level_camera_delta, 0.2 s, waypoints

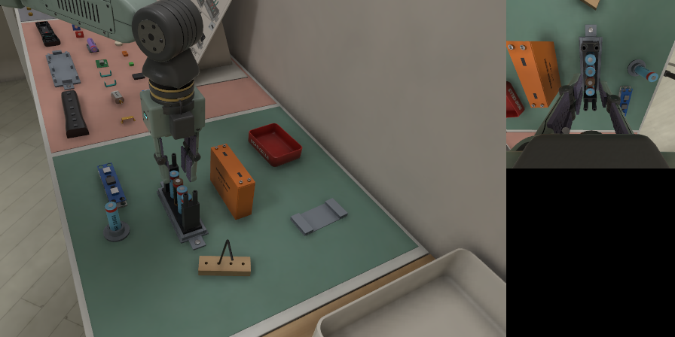R -92 451 493, 0 100 0, -88 0 -47, 29. Base. Camera 551, 6 66 75, 100 -9 0

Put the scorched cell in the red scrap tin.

R500525500500501500500 B500500500
